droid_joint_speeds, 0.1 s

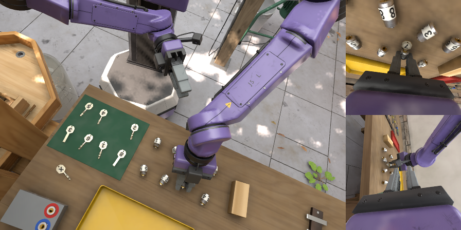R joints 86 -5 71 108 -35 95 -11, 419 224 133, 82 55 -11, 11 4 99, 22. L joints 120 40 34 92 -77 -44 65, 630 295 19, 43 3 -90, -7 100 0, 18. Torso joints 591. Camera 714 196 589, -43 3 -90, -24 96 15

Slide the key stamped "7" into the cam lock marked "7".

[0.00, 0.00, 0.00, 0.00, 0.00, 0.00, 0.00, 0.77, 0.00, 0.00, 0.00, 0.00, 0.00, 0.00, 0.00, 0.68, 0.000]
